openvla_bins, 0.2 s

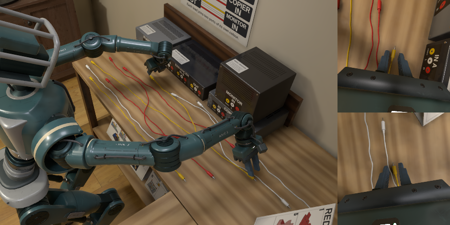R 307 208 1089, 31 87 39, -75 48 -46, 25. L -80 -202 1458, -31 29 90, 80 -44 41, 23. Base. Camera 993, 2 -68 -73

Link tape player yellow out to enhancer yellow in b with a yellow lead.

128 128 128 128 128 128 57 128 128 128 128 128 128 53 128 128 128
